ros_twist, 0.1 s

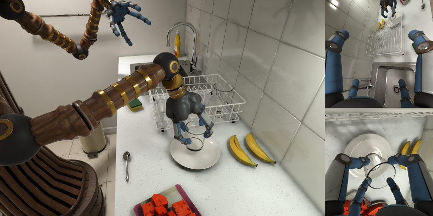R 837 -378 113, 38 -6 -92, 57 -77 28, 73, tips 0 -45 178, 47 -1 178, -1 48 178, -46 0 178. L 663 188 377, 56 -65 -50, -79 -61 -9, 195, tips 0 110 179, 110 0 179, 0 -110 179, -110 0 179. Camera 626 -898 593, 14 82 -56, 98 -18 -1

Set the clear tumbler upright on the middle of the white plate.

right_twist: {linear: {x: -0.001, y: 0.001, z: -0.039}, angular: {x: 0.00, y: 0.00, z: 0.00}}
right_gripper: {position: 0.058}
right_thumb: {thumb_x: 0.000, thumb_y: 0.000, thumb_z: 0.000}
right_index: {index_x: 0.000, index_y: 0.000, index_z: 0.000}
right_middle: {middle_x: 0.000, middle_y: 0.000, middle_z: 0.000}
right_ring: {ring_x: 0.000, ring_y: 0.000, ring_z: 0.000}
left_twist: {linear: {x: 0.000, y: 0.000, z: 0.000}, angular: {x: 0.00, y: 0.00, z: 0.00}}
left_gripper: {position: 0.195}
left_thumb: {thumb_x: 0.000, thumb_y: 0.000, thumb_z: 0.000}
left_index: {index_x: 0.000, index_y: 0.000, index_z: 0.000}
left_middle: {middle_x: 0.000, middle_y: 0.000, middle_z: 0.000}
left_ring: {ring_x: 0.000, ring_y: 0.000, ring_z: 0.000}
